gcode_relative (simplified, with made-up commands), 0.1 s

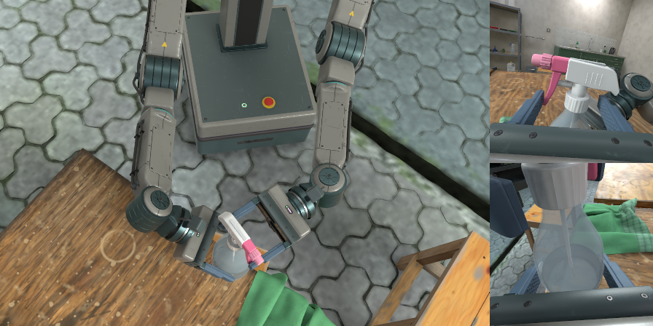R 851 -234 805, 43 75 -50, 87 -50 1, 80. L 853 -232 913, 42 -91 0, -90 -42 8, 81. Camera 1086 -350 1827, -39 15 -91, 18 98 9

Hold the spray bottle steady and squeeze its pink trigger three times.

T1 G91 G1 X0.0 Y0.0 Z0.0 A0.0 B0.0 C0.0 S74.7
T2 G91 G1 X-0.4 Y-0.6 Z0.3 A0.1 B-0.4 C0.2 S40.7
